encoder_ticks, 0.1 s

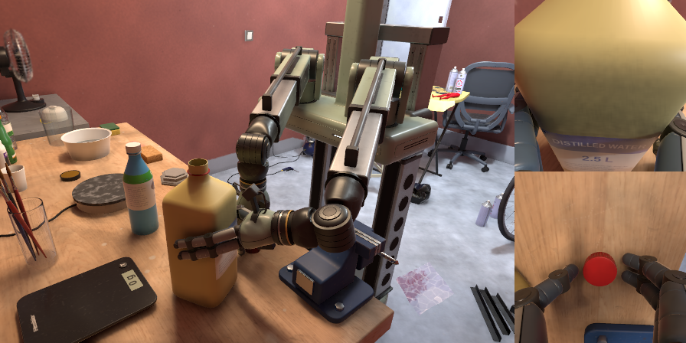R joints -37 83 241 0 -83 -149, 570 230 16, 0 0 -100, -99 -11 0, 51, tips 0 -35 145, 12 34 146, -12 33 146. L joints 29 78 227 75 -87 -11, 718 277 151, 48 -84 -26, -87 -49 0, 126, tips 0 76 145, 12 -74 147, -12 -74 147. Torso joints 715. Camera 982 761 529, -56 -71 -43, -79 62 1
1622,2989,241,2050,1106,353,51,0,-35,145,12,34,146,-12,33,146,2383,2940,227,2905,1060,1921,126,0,76,145,12,-74,147,-12,-74,147,715

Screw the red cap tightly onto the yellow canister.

1622,2988,241,2049,1108,353,43,0,-30,145,12,30,146,-12,29,146,2383,2940,227,2905,1060,1921,120,0,66,145,12,-65,147,-12,-65,147,715
